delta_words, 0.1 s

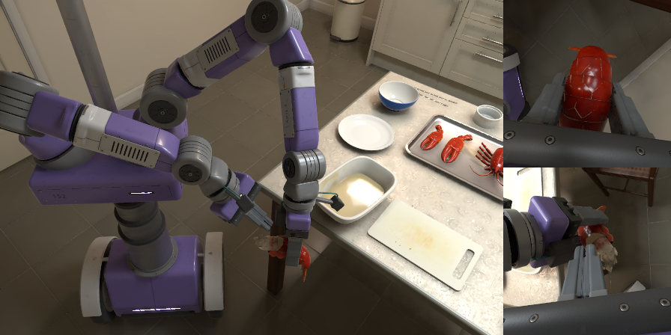R 26 676 485, 60 80 -5, -54 36 -76, 1. L 92 780 477, -7 94 -34, -4 -35 -94, 53. Camera 930, 0 72 69, 100 0 0

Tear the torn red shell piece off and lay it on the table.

R left 3 up 4 away 1 tipaway 0 close 1 L up 1 close 9
